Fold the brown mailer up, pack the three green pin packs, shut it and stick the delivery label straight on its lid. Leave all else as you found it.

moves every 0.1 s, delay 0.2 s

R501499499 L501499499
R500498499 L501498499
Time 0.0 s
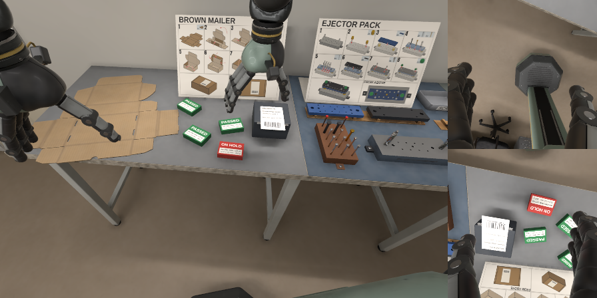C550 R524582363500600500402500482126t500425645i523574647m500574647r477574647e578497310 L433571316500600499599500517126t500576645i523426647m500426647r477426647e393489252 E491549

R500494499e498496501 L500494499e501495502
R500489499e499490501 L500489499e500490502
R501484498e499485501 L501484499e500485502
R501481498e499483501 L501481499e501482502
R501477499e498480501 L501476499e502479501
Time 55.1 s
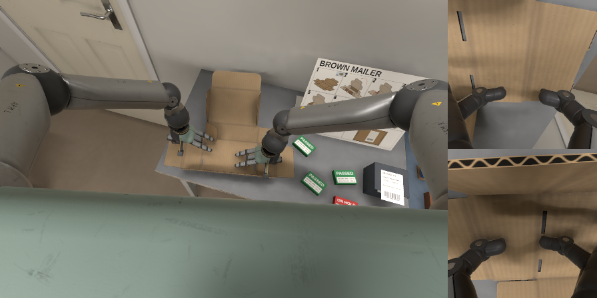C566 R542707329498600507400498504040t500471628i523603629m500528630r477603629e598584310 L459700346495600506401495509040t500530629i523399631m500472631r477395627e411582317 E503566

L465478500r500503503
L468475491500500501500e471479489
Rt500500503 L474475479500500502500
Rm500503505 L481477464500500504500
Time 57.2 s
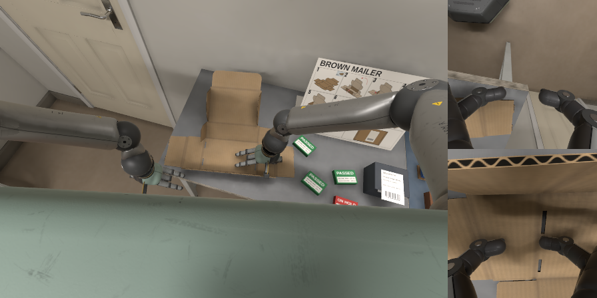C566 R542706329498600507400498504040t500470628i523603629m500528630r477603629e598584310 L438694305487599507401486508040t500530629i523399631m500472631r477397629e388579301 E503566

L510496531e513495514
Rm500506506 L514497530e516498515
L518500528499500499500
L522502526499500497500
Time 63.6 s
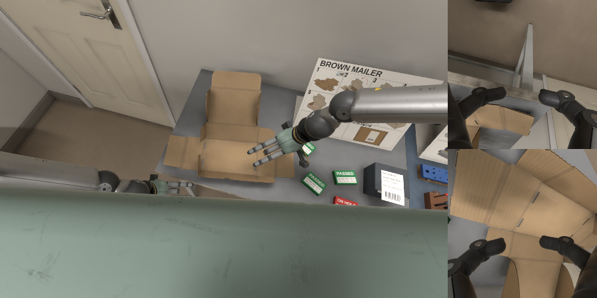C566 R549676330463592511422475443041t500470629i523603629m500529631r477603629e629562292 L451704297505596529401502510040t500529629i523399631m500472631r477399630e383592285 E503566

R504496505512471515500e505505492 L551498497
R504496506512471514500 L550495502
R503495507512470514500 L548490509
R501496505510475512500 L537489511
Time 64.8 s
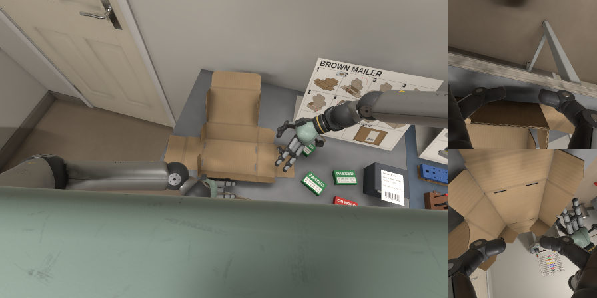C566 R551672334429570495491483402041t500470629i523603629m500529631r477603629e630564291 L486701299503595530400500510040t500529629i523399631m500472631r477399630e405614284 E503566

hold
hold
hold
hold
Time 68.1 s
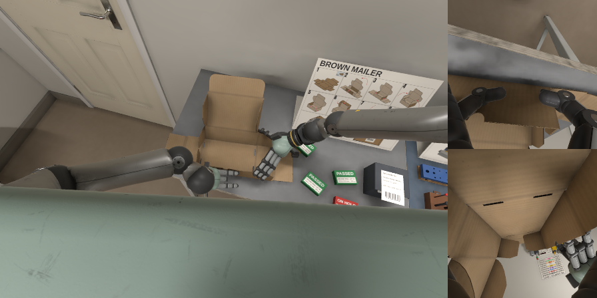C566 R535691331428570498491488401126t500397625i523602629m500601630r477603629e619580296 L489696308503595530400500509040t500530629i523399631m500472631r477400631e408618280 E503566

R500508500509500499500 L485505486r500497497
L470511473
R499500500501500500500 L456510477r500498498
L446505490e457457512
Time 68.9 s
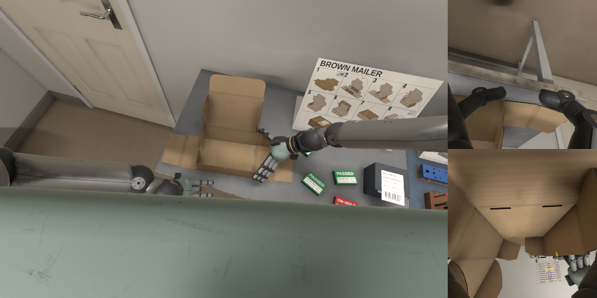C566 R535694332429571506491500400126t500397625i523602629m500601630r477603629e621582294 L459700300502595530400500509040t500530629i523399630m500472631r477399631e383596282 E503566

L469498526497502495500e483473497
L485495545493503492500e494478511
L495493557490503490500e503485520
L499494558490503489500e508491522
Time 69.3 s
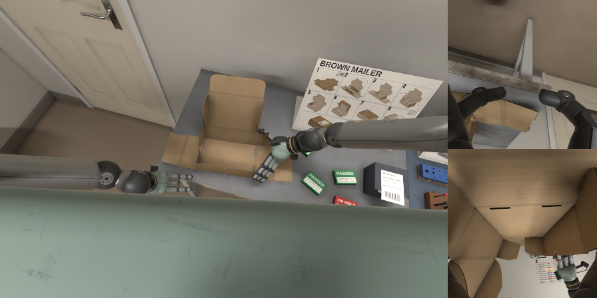C566 R535694332429571506491500400126t500396624i523602629m500601630r477603629e621582295 L445700311510596526401508511040t500530629i523399630m500472631r477400632e375584281 E503566

Rt500502501 L503504548491502491500e515501524
L504515534493502493500e520510522
Rt500502501 L504513518496501496500
Ri500501499
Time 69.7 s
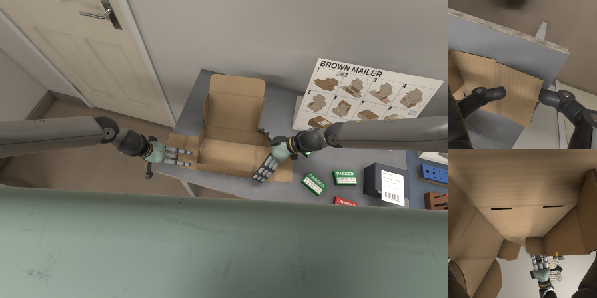C566 R535694332429571506491500400126t500397625i523602629m500601630r477603629e621581293 L445702331525596512403523512040t500530629i523399630m500472631r477400632e380584289 E503566

hold
hold
hold
hold
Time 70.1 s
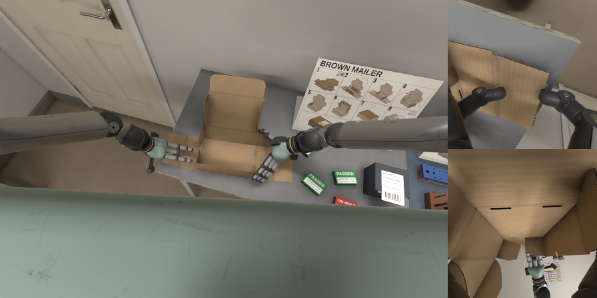C566 R535694332429570506491500400126t500397625i523602629m500601630r477603629e621582294 L446703333526596511404524512040t500530629i523399630m500472631r477400632e382585290 E503566

Rt500510510i500493506m500494506r500491508
Ri500492507m500493507r500488510
Rt500509509m500492507
Rm500488509r500495503 Lt500500501
Rt501505505i500496503m500488508r500498502
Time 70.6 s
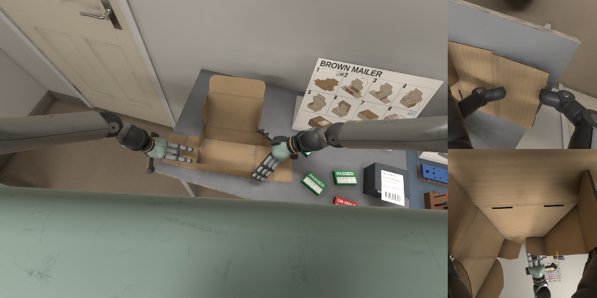C566 R535693332429570507491501400126t500401629i523596634m500598633r477595635e621581294 L446703333525596511404524512040t500530629i523399630m500472631r477400632e382585290 E503566

Rt501505504m500491506
Rt502505504m500495503r500498501
hold
hold
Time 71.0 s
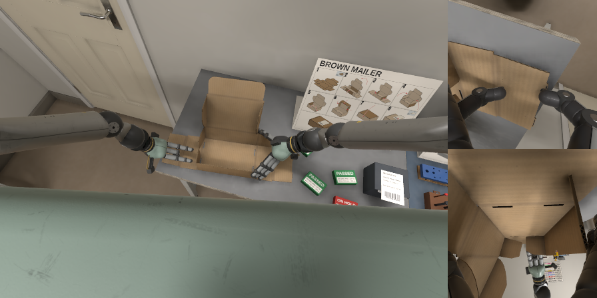C566 R535693332429570508490501400126t500402630i523593636m500591638r477595636e621581294 L446703333525596511404524512040t500530629i523399630m500472631r477400632e382585291 E503566

hold
R494500494497502500500 L496498501500503500500
R490498491496505501500 L492496504500506500500
R490497488496505501500 L492499508500505500500
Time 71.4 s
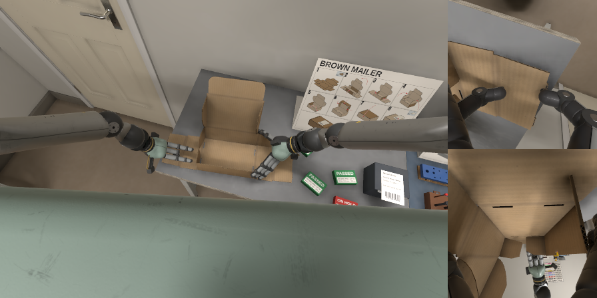C566 R535693332430571509489501401126t500402631i523593637m500592638r477594636e621581293 L445703334526596511404524514040t500530629i523399630m500472631r477400632e382584291 E503566

R494498488m500495503 L494502511500503500500
R497499491497501501500m500493504 L497501508
R498500495m500492504 L500500503
Rm500493504
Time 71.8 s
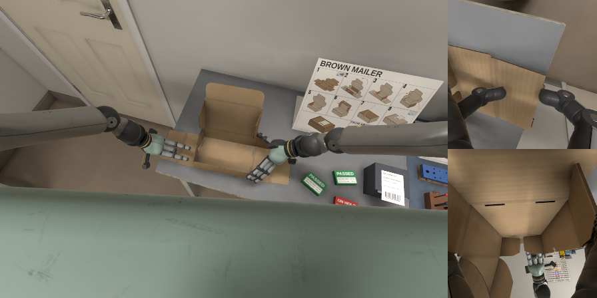C566 R532692328430570510484498401126t500403632i523593637m500588640r477593637e623582291 L442703337526596509405524519040t500530629i523399630m500472631r477400632e383584292 E503566

Rm500496502
Lt500500499
Rm500499501
hold
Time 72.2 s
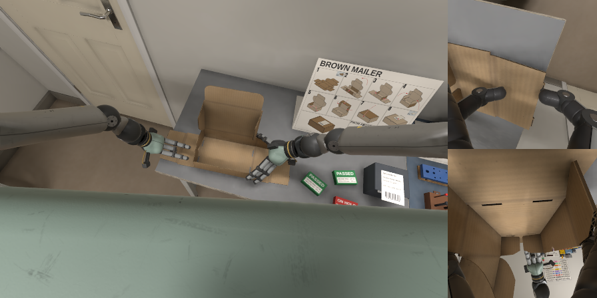C566 R532692328429570510484498401126t500404632i523593637m500584642r477593637e623582291 L442703338526596509405524519040t500530629i523399630m500472631r477400632e383584292 E503566

L500499498
hold
L500499499
hold
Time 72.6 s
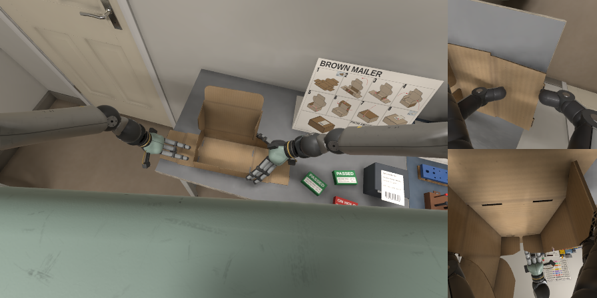C566 R532692328429570510484498401126t500404632i523593637m500585642r477593637e623582291 L442703337526596509405524519040t500530628i523399630m500472631r477400632e382584292 E503566

hold
Rt500506505i500496503m500504498r500495503
R499501499499500500500t500507505m500505497
Rm500506496
Ri500497502m500503498
Ri500496502m500499501
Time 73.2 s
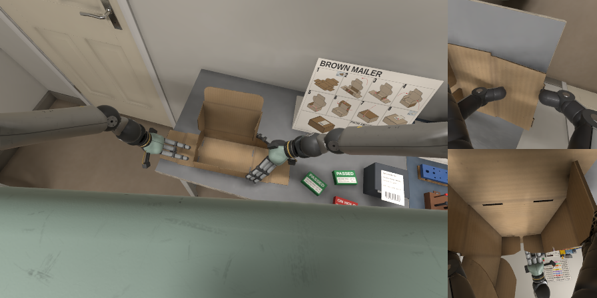C566 R532692328430570511483498401126t500406634i523590639m500589639r477588639e623582291 L442703337526596509405524519040t500530628i523399630m500472631r477400632e382584292 E503566

Rm500497502
hold
Ri500499500
Ri500501499
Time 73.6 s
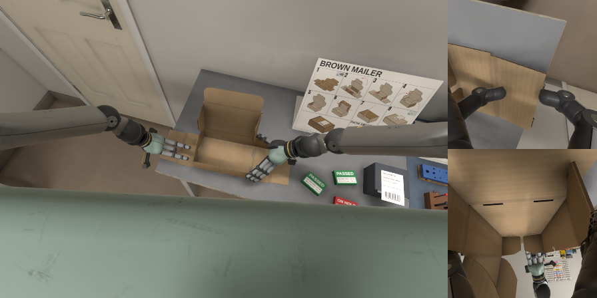C566 R532692328430570511483498401126t500408635i523587640m500588640r477588639e623582291 L443703337526596509405524519040t500530628i523399630m500472631r477400632e382584292 E503566

hold
Ri500503499m500499500
hold
Ri500501500 L499500500500501500500
Ri500499501 L495502504500503500500
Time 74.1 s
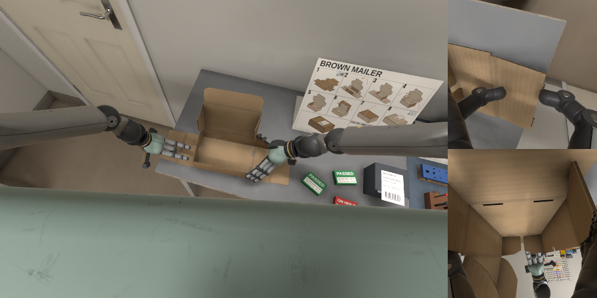C566 R532692328430570511483498401126t500408635i523590639m500587640r477588639e623582291 L443703337526596509405524519040t500530628i523399630m500472631r477400632e383584292 E503566

Ri500497501 L493504508500505501500t500500501
Ri500496502 L497508509
L504510507501501501500
Ri500497501 L510505501
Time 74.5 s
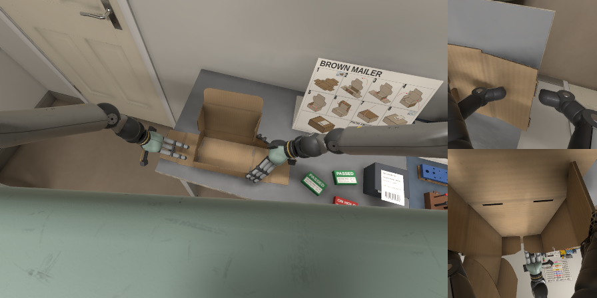C566 R532692328430570511483498401126t500408635i523588640m500587640r477588639e623582291 L441705340526596508406524523040t500530629i523399630m500472631r477400632e385585294 E503566

Ri500499501 L513498497500500500500
L514491496499501497500
L516487496499501494500
L520481495500502491500t500495498
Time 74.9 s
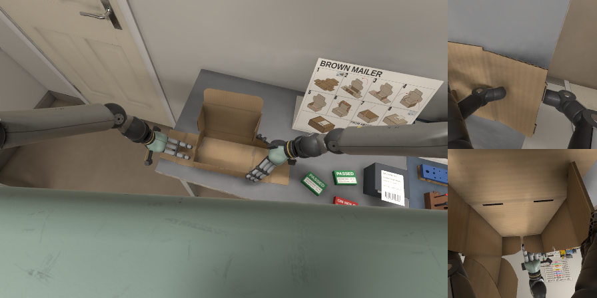C566 R532692328430570510483498401126t500408635i523587640m500587640r477588639e623582291 L445706340526596508406524524045t500534631i523399630m500472631r477400632e386586295 E503566

L523474494500502488500t500492497
L519471494499502487500t500495498i500499499
L521469493499502487500e491489496
L522469493499502488500i500498498
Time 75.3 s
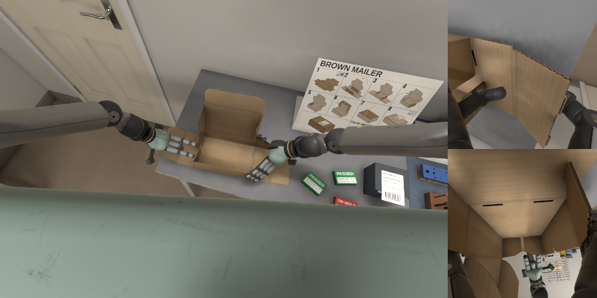C566 R532692328430570510483498401126t500408635i523587640m500587640r477588639e623582291 L453696338542591506412539526041t500530629i523399631m500472631r477400632e382583292 E503566

L524470493498502489500
L528473493498502490500t500498499
R499501497 L531476492498502492500
L533481491498502494500
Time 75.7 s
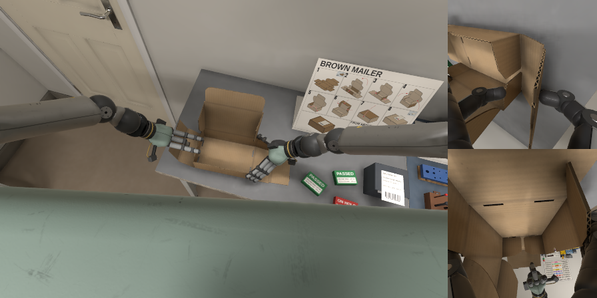C566 R532692328430570510483498401126t500408635i523587640m500587640r477588639e623582291 L465683336556583503420554527039t500529628i523399631m500472631r477400632e380580291 E503566

L534486491499501496500
L533494491500500499500t500499500
L532500492501499502500
L528506493501499505500
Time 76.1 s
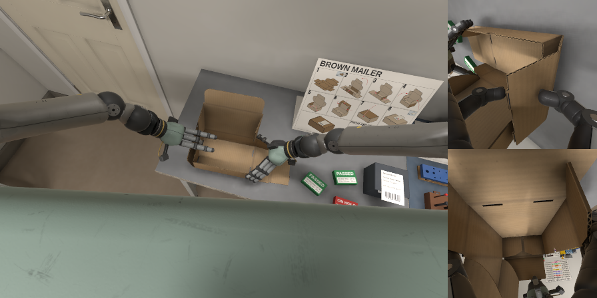C566 R532692328430570510483498401126t500408635i523587640m500587640r477588639e623582291 L479677333561579501423558527039t500528628i523399631m500472631r477400632e383582293 E503566

L525512495502499507500e522510517
Ri500503498m500498502 L519516496502498509500t500499502e521509516
Ri500504498m500495504 L510516498502498509500
Ri500505497 L489506502t500500502
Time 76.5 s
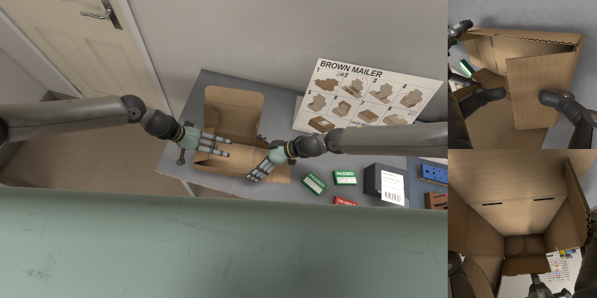C566 R532692328430570510484498401126t500408635i523587640m500588639r477588639e623582291 L489682331552585504417549527039t500529628i523399631m500472631r477400632e391586299 E503566

L469497506500500498500
Ri500499501m500493504 L457495508498502489500t500502501
Ri500497502m500496502 L456495508496503484500r500496496
L471497505498502488500t500501500
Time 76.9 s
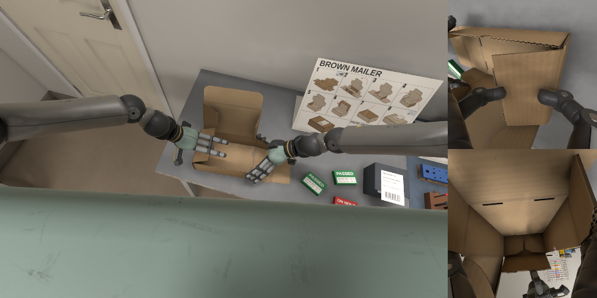C566 R532692328429570509484497401126t500408635i523592638m500586641r477588639e622582291 L478682333554584503419552527038t500528629i523399631m500472631r477400632e384583295 E503566

hold
Rm500504497 L500500499
Rt500503502m500506496 Lm500499500
Rt500504503m500507495 L501500499499500500500t500498500i500498498m500501501r500497498
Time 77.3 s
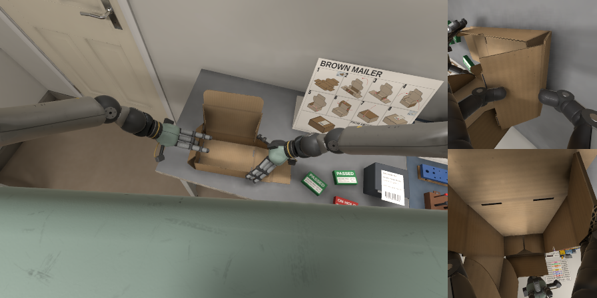C566 R532692328430570510484498401126t500408635i523589640m500585642r477588639e623582291 L472681334563578501425561527038t500529629i523399631m500473630r477400632e381582291 E503566

Rt500504503i500501498m500502498 L500502498498500497500t500495500m500504501
Rt500504503i500503497m500499501 L500505496497500494500
Ri500504496m500497502 L499507495496500494500t500495500m500504501
Ri500502498 L499506495495500494500m500504500
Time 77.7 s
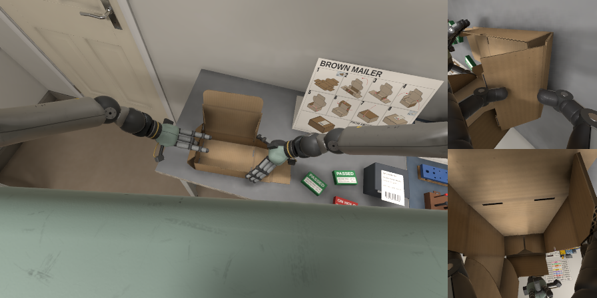C566 R532692328430570510483498401126t500409636i523590638m500590638r477588639e623582291 L472682333567574499428565525032t500526629i523400632m500476630r477398630e381583290 E503566

Ri500499501m500497502 L499506495495500493500t500497499
Ri500497503m500496503 L500507495496500493500m500502501
Rm500495504 L502509496497500493500t500499498i500498498m500504499r500501501
Ri500497502m500494504 L504511497498500494500t500495497i500501501m500510496r500506505
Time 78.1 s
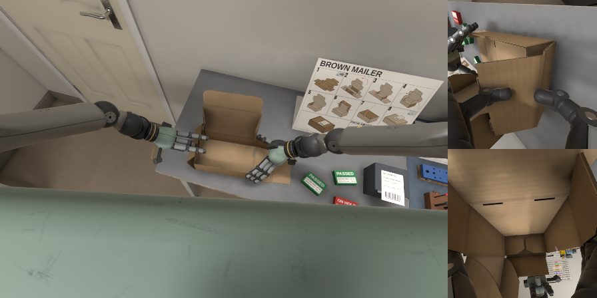C566 R532692328430570510483498401126t500409636i523591637m500588640r477588639e623582291 L471684332574567494435574520025t500523629i523400632m500480629r477398629e382586290 E503566

Ri500495503m500493504 L508510497500500500500t500492496i500504503m500514494
Ri500497502m500496502 L511508496501500506500i500506505m500511497r500506505
L514506496501499510500t500502502i500496496m500492506r500496496e507499510
L514505496501499512500t500505504m500487508
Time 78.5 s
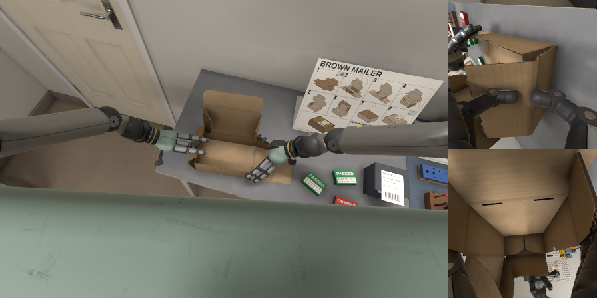C566 R532692328430570510484498401126t500409636i523587640m500585642r477588639e623582291 L474688331575566493437575520008t500517625i523404635m500491624r477403634e385588291 E503566

L509503498501499509500t500506504i500496496m500484508
Lt500503502m500486507r500497498
Lt500501500i500495496m500486507
L504500498m500486508
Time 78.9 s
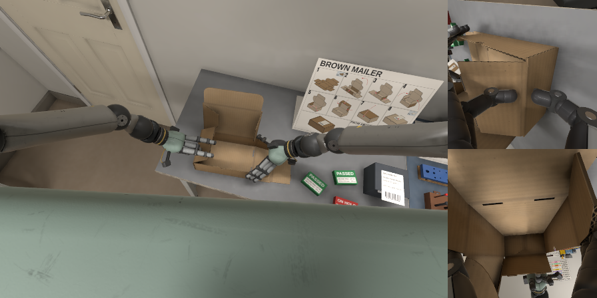C566 R532692328430570510483498401126t500409636i523587640m500585642r477588639e623582291 L476689331567574494428567519019t500521629i523403634m500485627r477397629e386587293 E503566

Rt500502502i500501499m500501499
R498502498t500501501 L505501499500500501500m500487508
R497502498500500500500t500501500i500501500m500501500 L507502500501500503500i500498498m500486508
R496502498501501500500t500501500r500501499 L507503501501500504500m500486508
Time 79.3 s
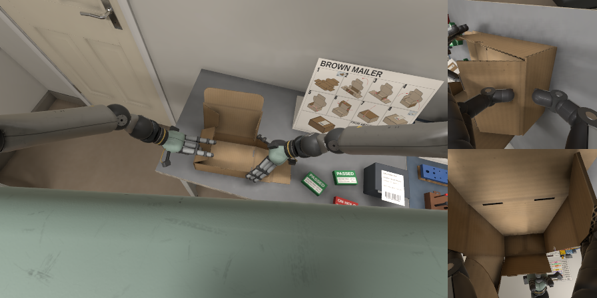C566 R532692328430570510483498401126t500408636i523588640m500586641r477588639e623582291 L476689331567574494428567519022t500521629i523399630m500482628r477397629e386587293 E503566

R496502498t500500499i500501500m500500501r500502499 L505503501501500504500
R497502498501500500500t500499499i500500499m500499500r500502498 L504503502501500503500i500498498m500497502
R496501499501501500500t500497498i500502498m500502498r500504497 L502503502501500504500i500497497m500502500
Rt500496497i500505495m500501497r500504496 L501505501502499508500t500498500i500498498m500494501
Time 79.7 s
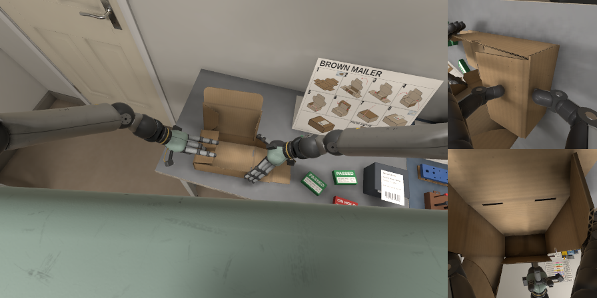C566 R531692328430571512482500402126t500407634i523589639m500591638r477589639e623582291 L477690332563577495425563520035t500521628i523400631m500469635r477397629e387588295 E503566

R497501499t500495496i500506494m500504494r500504496 L501508500502499512500t500496499i500499499m500501499r500502502
Rt500494493i500506494m500506491r500505495 L501510500502498514500t500497499i500501500m500503499r500503502
Rt500491490i500508494m500510490r500508494 L501510500503498515500t500498500m500506499r500503503
Rt500492491i500509494m500510493r500509494 L502510499504499516500i500500499m500506499r500502502
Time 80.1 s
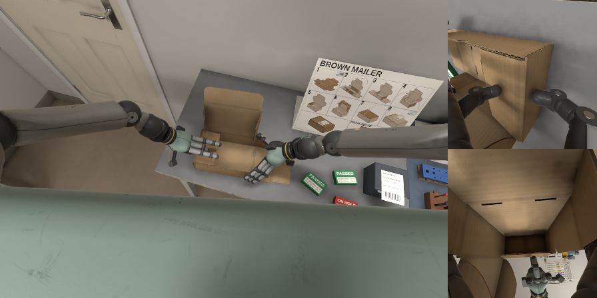C566 R530693328430570513481500402126t500401629i523594634m500593634r477593634e623583291 L478694332551586498416551520035t500519628i523401632m500467635r477399631e391588298 E503566

Rt500496496m500509495 L501511499503499516500i500498499r500504503
Rt500499499i500504497m500507495 L501512499503498514500m500503500r500502502
Rt500499499i500501499 L501513499503498514500m500502500
Rm500501499 L501514499502499513500r500501501
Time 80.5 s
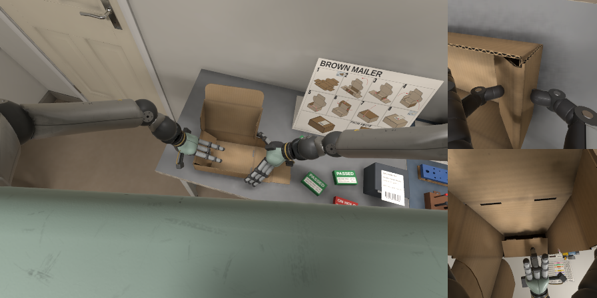C566 R530693328430570513481500402126t500398625i523603628m500601629r477602629e623583291 L477698333531595503407530520032t500519628i523403634m500470634r477403634e398590303 E503566

L500514499502499511500t500499499i500501501m500503500r500500499
L500509499502499507500t500498499i500502502m500504500r500501500
L500503499m500505499
Ri500499500 Lt500497499i500501501m500505499r500504503
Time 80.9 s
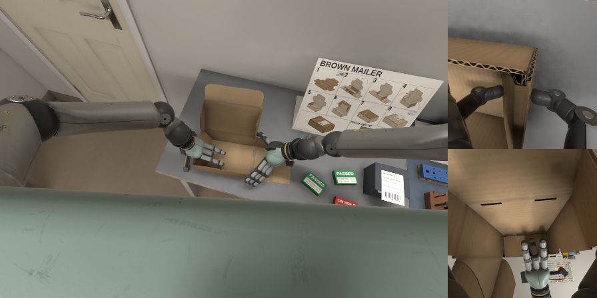C566 R530693328430570513481500402126t500398625i523603628m500601630r477602629e622583290 L477703332516599506403515519031t500519628i523402633m500470634r477404634e405593307 E503566

Lt500496499m500505499
Li500501500m500505499r500504503
Ri500503498 Lt500496498i500501501m500506499r500504503
Ri500504497 Lt500496498i500501501r500504503
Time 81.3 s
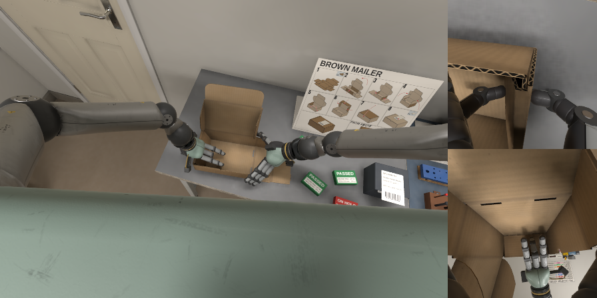C566 R530693328430570513481500402126t500398625i523599631m500601629r477602629e623583291 L477704333516599506403514519027t500518628i523404635m500473634r477407636e406593307 E503566

R500499499i500504497 Lt500490497i500504503m500511492r500504503
Ri500501499 Lt500489497i500503502m500512491r500504503
Lt500489497i500503502m500511492r500504502
Lt500493498i500504503m500508495r500504502
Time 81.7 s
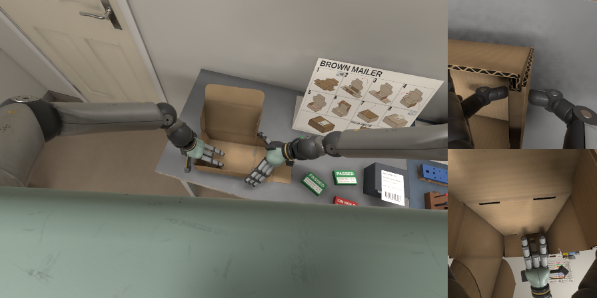C566 R530692328430570513481500402126t500398625i523603628m500601629r477602629e623583290 L477704332516599506403514519019t500514627i523407637m500477631r477411640e406593307 E503566

Lt500495499i500506504m500506497r500504502
Ri500501500 Lt500497499m500504498r500506503
Lt500498499i500502501
L500499499500500501500t500494497m500510495r500503501
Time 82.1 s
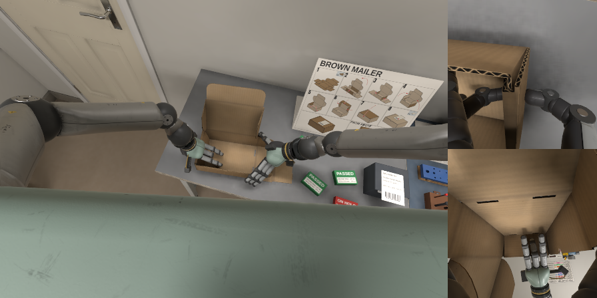C566 R530692328430570513481500402126t500398625i523603628m500601629r477602629e623583290 L477704332516599506403514519018t500511627i523412641m500476631r477416642e406593307 E503566

L500499500499500501500t500491494i500501500m500516492
Ri500499500 L501499500499499501500i500502501m500517492
L501499500499499501500t500489494i500503502m500518492
Ri500498500 Lt500488493i500504502m500518492r500501501
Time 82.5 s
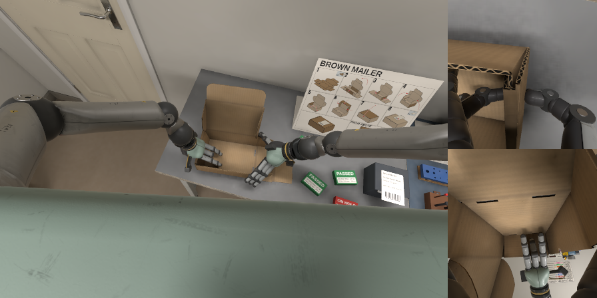C566 R530692328430570513481500402126t500398625i523603628m500601629r477602629e623583290 L477704333514599505403513518017t500511627i523414641m500477630r477419643e407593307 E503566

Lt500487493m500518492r500502501
Lt500487492
Ri500503497 Lt500487491i500503501m500517492r500502501
Ri500505496 Lt500487492i500504502m500514494
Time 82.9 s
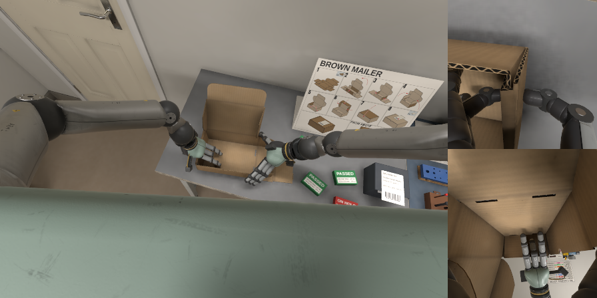C566 R531692328430570514481500402126t500397624i523598631m500601629r477602629e623583290 L477704333513599505402512518007t500508627i523418643m500483629r477421644e408593308 E503566

Ri500506495 Lt500487492r500501501
Ri500506495 L501498499i500503501m500514494
Rt500500501i500506495 Lt500487491m500516493
Ri500506495 L501497500r500501500
Rt500501501 L501497500
